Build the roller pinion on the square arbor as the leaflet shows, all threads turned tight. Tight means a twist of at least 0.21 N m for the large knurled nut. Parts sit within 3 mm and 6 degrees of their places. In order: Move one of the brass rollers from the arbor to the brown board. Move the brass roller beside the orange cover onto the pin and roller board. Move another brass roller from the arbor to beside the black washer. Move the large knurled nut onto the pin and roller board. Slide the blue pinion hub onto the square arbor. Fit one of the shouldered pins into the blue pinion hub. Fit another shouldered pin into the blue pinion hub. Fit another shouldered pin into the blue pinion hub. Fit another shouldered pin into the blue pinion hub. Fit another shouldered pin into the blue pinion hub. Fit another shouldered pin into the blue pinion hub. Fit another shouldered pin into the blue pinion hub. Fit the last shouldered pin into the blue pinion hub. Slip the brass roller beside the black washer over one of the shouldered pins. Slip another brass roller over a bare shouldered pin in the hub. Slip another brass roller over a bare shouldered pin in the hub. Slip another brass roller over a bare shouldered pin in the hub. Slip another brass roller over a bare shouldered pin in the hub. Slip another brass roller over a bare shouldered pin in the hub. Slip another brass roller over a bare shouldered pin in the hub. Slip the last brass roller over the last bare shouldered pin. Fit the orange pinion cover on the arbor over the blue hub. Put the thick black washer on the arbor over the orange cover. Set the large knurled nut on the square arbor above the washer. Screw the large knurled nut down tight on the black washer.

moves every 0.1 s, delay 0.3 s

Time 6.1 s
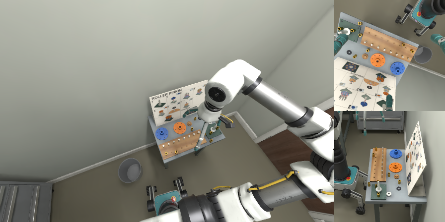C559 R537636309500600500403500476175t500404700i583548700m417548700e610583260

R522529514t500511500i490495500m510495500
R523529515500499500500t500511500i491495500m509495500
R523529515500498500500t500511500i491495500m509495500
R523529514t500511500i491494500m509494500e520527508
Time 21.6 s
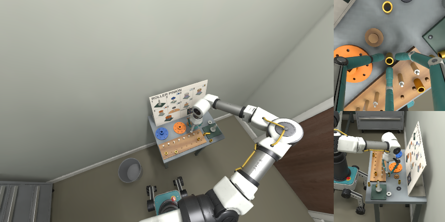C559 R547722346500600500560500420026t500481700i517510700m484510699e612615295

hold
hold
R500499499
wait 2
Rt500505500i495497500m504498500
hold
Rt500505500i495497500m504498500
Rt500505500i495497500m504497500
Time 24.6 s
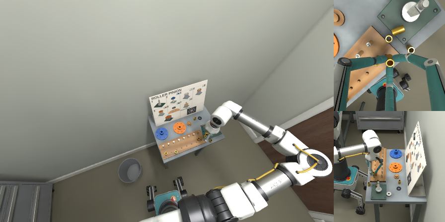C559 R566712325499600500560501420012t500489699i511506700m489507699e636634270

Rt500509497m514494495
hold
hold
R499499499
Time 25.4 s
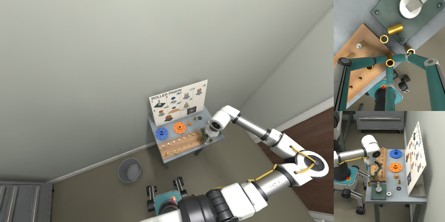C559 R567718324500600500560500420012t500489699i511506700m489507699e636635270

hold
R499498499
R500498499
hold
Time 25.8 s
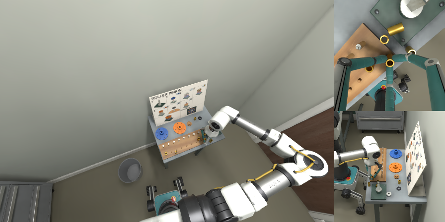C559 R567719325500600500560500420012t500489699i511506699m490507699e636635270

hold
hold
R499499499
Rt500506498i488494496m510496496
Rt500502499i496498499m504499499
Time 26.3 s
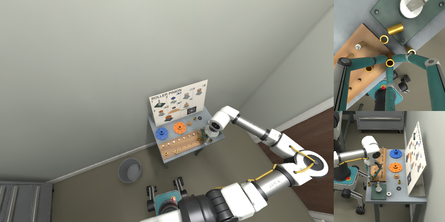C559 R567719325500600500560500420012t500489699i511506699m490507699e637635270

R499498499t500499500i501500500m499500500
R499497499t500499500i501501500m499501500
R499496499t500498500i501501500m498501500
R500490500t500498500i502501500m498501500
R501483502500501500500t500494500i504502500m495502500
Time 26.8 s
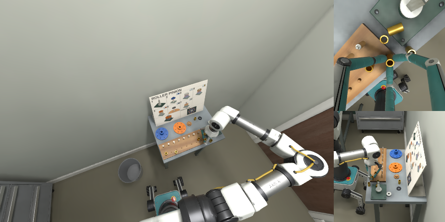C559 R567719325500600500560500420015t500487699i513507699m488508699e637635270

R508478512500505500500t500492500i506504500m494503500
R516478523500509500500t500493500i505503500m495503500
R524488532500512500500m497502500
R526500534500512500500
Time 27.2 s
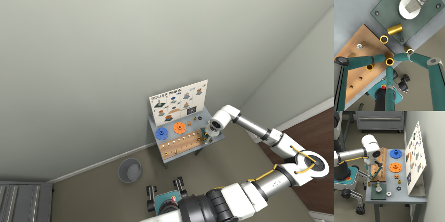C559 R568715326500600500559500420026t500481699i517510699m483510699e637634270

R520511526500509500500
R512516516501506499500
R504513506
hold
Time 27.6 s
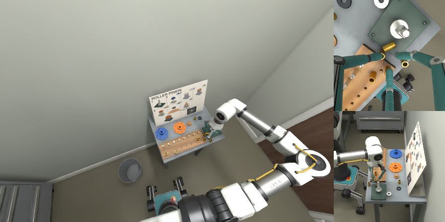C559 R575713336499600499549500413033t500477699i520512699m480512699e635632271

hold
R499500499
hold
hold
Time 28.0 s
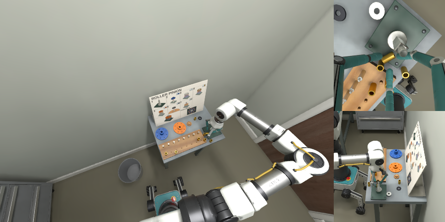C559 R577717338500600500547500411033t500477699i520512699m480512699e635632271

R499505500
R499510500
R500515500500499500500
R500515500
hold
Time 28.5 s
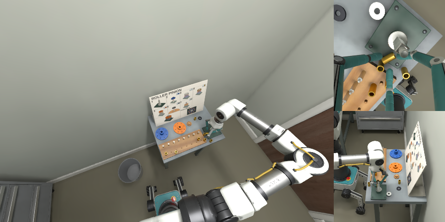C559 R576719338500600500547500411033t500477699i520512699m480512699e635632272

R499505499
Ri501500500
hold
hold
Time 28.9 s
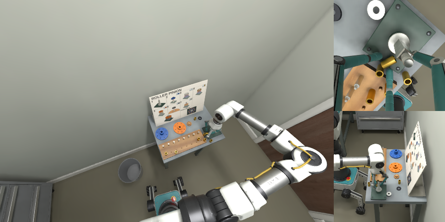C559 R577723338500600500547500412033t500477699i519512699m480512699e635632272

hold
R500501499
R500503499i501499500
hold
R499501499
R499499499
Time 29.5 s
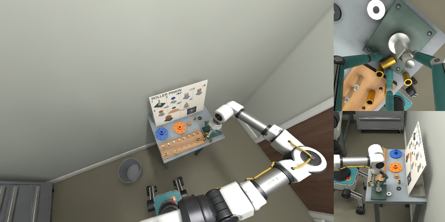C559 R577723338500600500547500412034t500477699i520512699m480512699e635633273

hold
Rm499500501
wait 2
Ri501498501
Ri500498500m501498500
Rt500504500i496497500m504497500
Ri495497500
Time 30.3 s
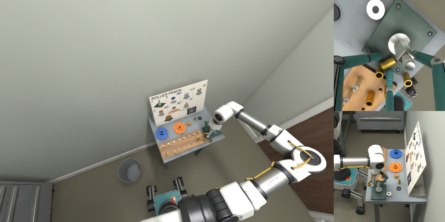C559 R577724338500600500547500412033t500477699i520512700m480512700e635633273

Rt500504501m504498500
Rt500504501i496497500m504498500
R499499499t500504500i496497500m504498500
Rt500506500i496497500m504497500
Rt500506500i496497500m504497500
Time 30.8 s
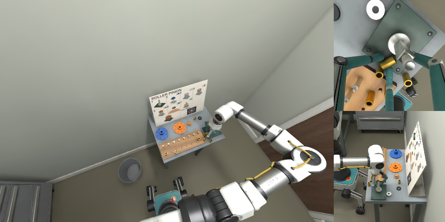C559 R577724338500600500547500412023t500482700i515510700m485509700e635633273

Rt500501499i499499499m502499499
Rt500505497i494496497m507495497
Rt500509496i489493495m512492495
Rt500512496i487492495m515491494
